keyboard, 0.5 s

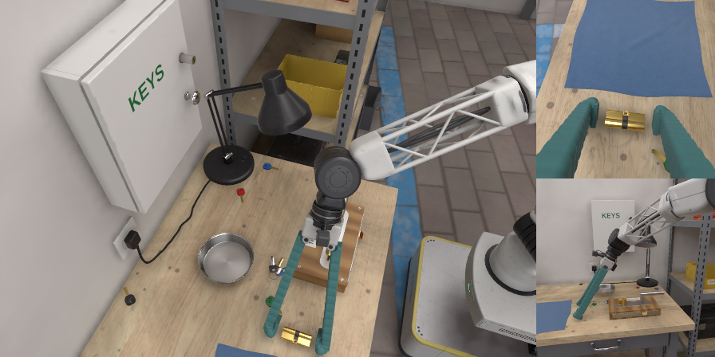R 61 947 307, -17 85 -50, -95 0 33, 96. Camera 979, -1 77 64, 100 1 0

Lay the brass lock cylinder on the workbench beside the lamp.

> x38
